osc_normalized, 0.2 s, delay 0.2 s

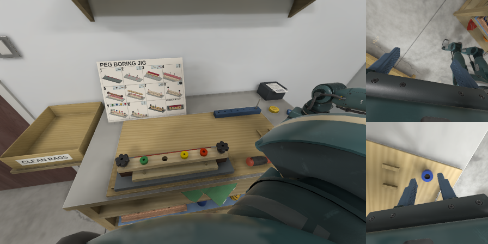R 144 -640 69, 0 -1 -100, -100 -5 0, 44. L 271 514 289, 0 0 -100, 0 -100 0, 110. Base. Head -36 42. Camera 97 -49 503, 60 -44 -67, -59 -81 0

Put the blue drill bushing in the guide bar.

[0.002, 0.001, -0.083, 0.000, 0.000, 0.000, 0.19, 0.000, 0.000, 0.000, 0.000, 0.000, 0.000, -1.00, 0.000, 0.000, 0.000, 0.000, 0.000]
